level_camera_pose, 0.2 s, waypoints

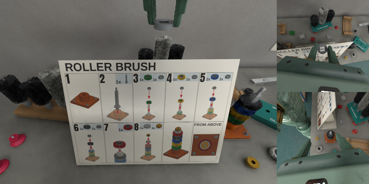R 391 109 202, -62 78 -10, -17 -1 99, 83. L 44 62 237, 17 84 51, 95 0 -30, 32. Base. Head 0 46. Camera 417, 0 72 70, 100 0 0
R598527301438578490483499599083 L511515309517584551595500470032 B500500500 E500500

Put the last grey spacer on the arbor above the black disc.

L511515309517584551595500470028 B490457499 E499500
